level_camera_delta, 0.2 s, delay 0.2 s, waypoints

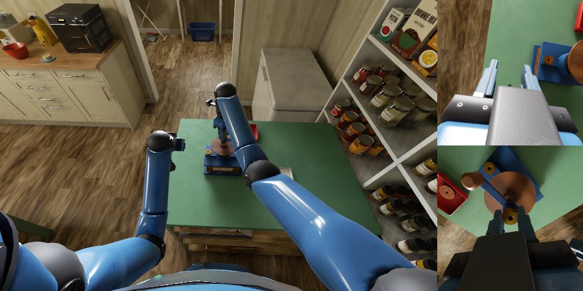R 25 619 543, 1 100 0, -56 0 -83, 27. L -182 638 497, 3 82 58, 100 1 -6, 44. Base. Camera 864, 0 79 62, 100 0 0

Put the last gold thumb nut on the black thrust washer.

R500500500500505500489 L499499501500500499500 B500500500
